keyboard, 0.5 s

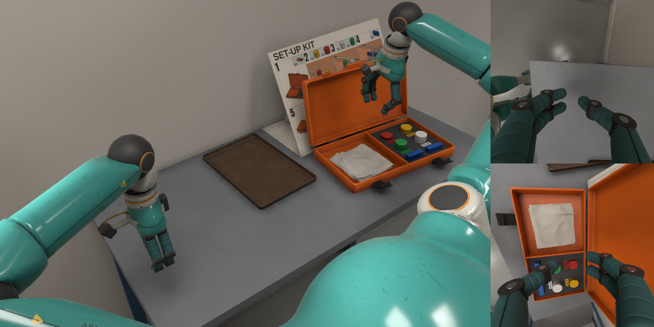R 315 577 1011, -9 98 16, -44 -19 88, 40, tips 0 -29 145, 12 28 147, -12 28 147. L -202 635 568, 0 100 1, -56 -1 83, 16, tips 0 17 145, 12 -16 147, -12 -16 146. Base. Camera 744, -3 60 80, 100 5 0

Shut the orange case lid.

R> a24 r82 w74 i9 j5
